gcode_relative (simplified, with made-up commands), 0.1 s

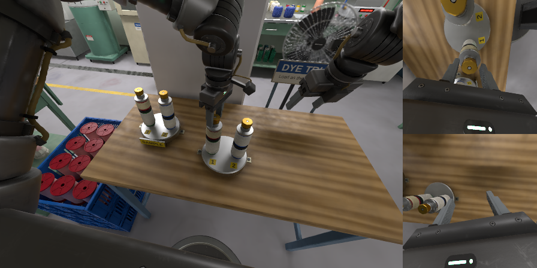R 546 -218 273, 33 9 -94, 26 -97 0, 74. L 499 42 214, 0 1 -100, -91 41 0, 47. Base. Head 11 49. Camera 127 15 558, 65 12 -75, 19 -98 0

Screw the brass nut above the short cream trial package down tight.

G4 P0
